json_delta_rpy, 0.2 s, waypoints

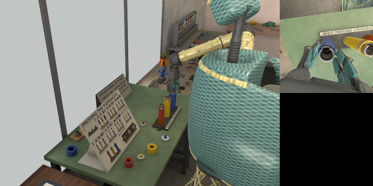R 580 -500 177, 0 -1 -100, 20 98 -1, 54. Base. Camera -237 1031 1064, 52 -71 -47, -81 -59 0

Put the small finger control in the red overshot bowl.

{"arm": {"position": {"x": 2.5, "y": 1.3, "z": 18.4}, "rotation": {"roll": 0.0, "pitch": 0.0, "yaw": -0.5}, "grip": 0.43}, "base": {"forward": -0.1, "left": 0.0, "turn_left": 0.0}}
